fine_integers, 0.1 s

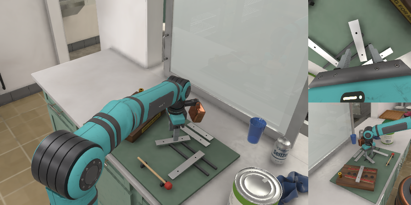R 604 149 73, 0 1 -100, 53 85 1, 53. Camera -77 -397 865, 58 56 -59, 70 -71 1
60408,14929,7271,-8727,-30144,-162,5284

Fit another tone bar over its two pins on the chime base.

60328,14869,6941,-8603,-30244,-138,5284
